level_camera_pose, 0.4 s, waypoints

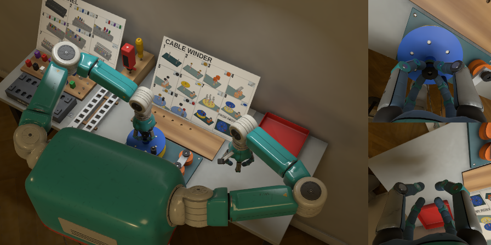R 198 1489 865, 0 100 -1, 8 1 100, 30, tips 0 -22 123, 22 0 123, 0 22 123, -22 0 123. L -134 1557 1027, 0 100 -1, 73 1 68, 24, tips 0 19 123, 18 0 122, 0 -19 122, -20 0 123. Base. Camera 1675, 1 82 57, 100 -1 0
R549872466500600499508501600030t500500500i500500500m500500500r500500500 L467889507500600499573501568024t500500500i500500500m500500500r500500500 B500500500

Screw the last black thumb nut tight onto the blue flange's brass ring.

L466889507500600499598500479010t500492496i490500495m500512495r513500494
